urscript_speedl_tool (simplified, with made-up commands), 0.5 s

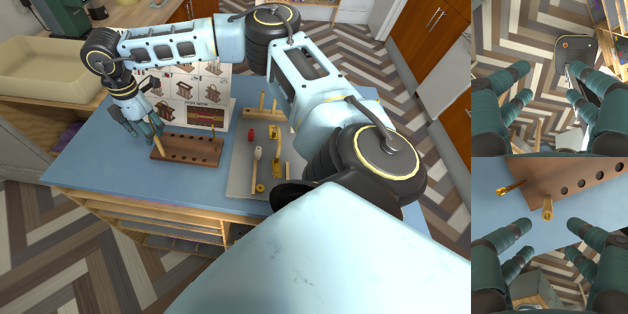R -241 424 386, 0 100 0, 86 0 -51, 36, tips 19 -26 131, 19 26 131, -19 26 131, -19 -27 131. L -401 198 -105, 0 100 0, 63 0 77, 40, tips 19 28 131, 19 -28 131, -19 -28 131, -19 28 131. Base. Head -51 54. Camera 568, 0 81 59, 100 0 0

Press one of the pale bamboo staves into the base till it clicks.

right: speedl(in_tool([0.002, -0.003, 0.064, -0.01, -0.01, 0.00]), a=5)
right: rq_move(230)
right: set_thumb([0.000, 0.026, -0.001])
right: set_index([0.000, -0.022, 0.000])
right: set_middle([0.000, -0.021, 0.000])
right: set_ring([0.000, 0.028, 0.001])
left: speedl(in_tool([0.000, 0.000, 0.000, 0.00, 0.00, 0.00]), a=5)
left: rq_move(163)
left: set_thumb([0.000, 0.000, 0.000])
left: set_index([0.000, 0.000, 0.000])
left: set_middle([0.000, 0.000, 0.000])
left: set_ring([0.000, 0.000, 0.000])
set_base([0.000, 0.000, 0.000])
set_head([0.00, 0.00])
